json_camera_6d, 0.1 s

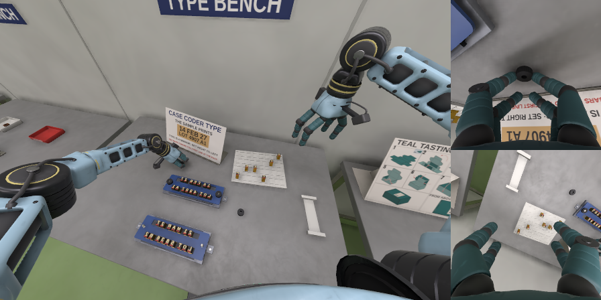R 270 -46 455, 0 67 74, -97 19 -18, 87, tips 19 -52 131, 19 51 131, -19 52 131, -19 -52 131. L -215 51 761, 32 37 87, -71 -52 48, 21, tips 18 16 130, 19 -22 131, -19 -13 129, -19 13 129. Base. Camera 620, 0 -67 -74
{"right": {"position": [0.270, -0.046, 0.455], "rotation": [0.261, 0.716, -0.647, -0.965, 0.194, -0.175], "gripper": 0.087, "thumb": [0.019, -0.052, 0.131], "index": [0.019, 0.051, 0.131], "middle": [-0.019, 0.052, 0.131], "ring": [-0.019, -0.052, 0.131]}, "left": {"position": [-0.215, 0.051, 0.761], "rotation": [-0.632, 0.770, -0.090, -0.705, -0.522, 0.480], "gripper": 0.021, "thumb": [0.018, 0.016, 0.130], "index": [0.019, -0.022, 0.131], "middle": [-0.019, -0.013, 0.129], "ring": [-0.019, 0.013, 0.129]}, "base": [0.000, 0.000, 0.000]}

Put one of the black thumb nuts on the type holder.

{"right": {"position": [0.269, -0.047, 0.456], "rotation": [0.261, 0.715, -0.648, -0.965, 0.194, -0.175], "gripper": 0.087, "thumb": [0.019, -0.052, 0.131], "index": [0.019, 0.052, 0.131], "middle": [-0.019, 0.052, 0.131], "ring": [-0.019, -0.052, 0.131]}, "left": {"position": [-0.216, 0.050, 0.760], "rotation": [-0.635, 0.768, -0.086, -0.704, -0.529, 0.474], "gripper": 0.006, "thumb": [0.018, 0.007, 0.127], "index": [0.019, -0.003, 0.124], "middle": [-0.019, -0.003, 0.124], "ring": [-0.019, 0.003, 0.124]}, "base": [0.000, 0.000, 0.000]}
